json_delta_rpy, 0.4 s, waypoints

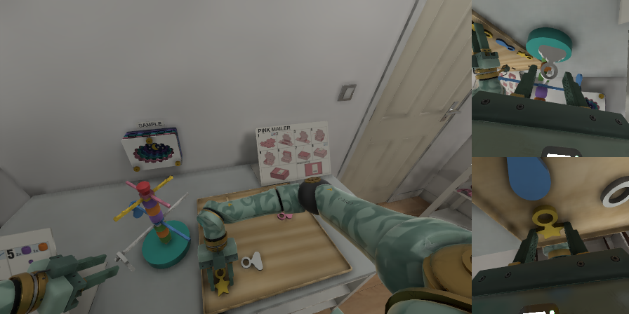R 332 -94 21, -49 12 -87, -24 -97 0, 46. L 451 161 159, 40 -59 -71, 83 56 0, 45. Base. Head -27 34. Camera 136 -41 616, 73 -38 -57, -46 -89 0

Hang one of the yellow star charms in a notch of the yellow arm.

{"right": {"position": {"x": 9.6, "y": -6.3, "z": 67.7}, "rotation": {"roll": 5.6, "pitch": -5.7, "yaw": 7.4}, "grip": 0.33}, "left": {"position": {"x": -37.8, "y": -51.8, "z": 50.1}, "rotation": {"roll": -8.1, "pitch": 3.9, "yaw": -11.1}}, "base": {"forward": 0.0, "left": 0.2, "turn_left": 0.0}}
